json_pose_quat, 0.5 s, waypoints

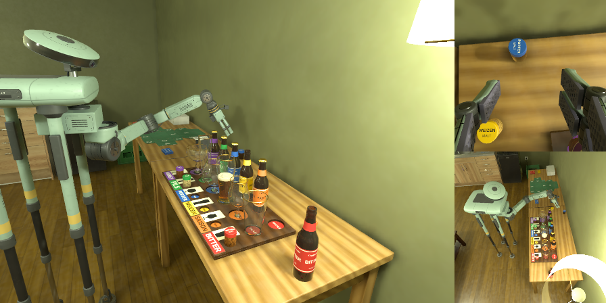R 879 280 203, 52 2 -85, 5 -100 1, 65. Base. Camera 408 -1194 602, 29 90 -33, 95 -30 2
{"arm": {"position": [0.879, 0.280, 0.203], "rotation": [0.004, -0.962, -0.023, -0.272], "gripper": 0.065}, "base": [0.000, 0.000, 0.000]}

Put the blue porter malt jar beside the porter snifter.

{"arm": {"position": [0.993, 0.313, 0.107], "rotation": [0.018, -0.958, -0.070, -0.277]}}
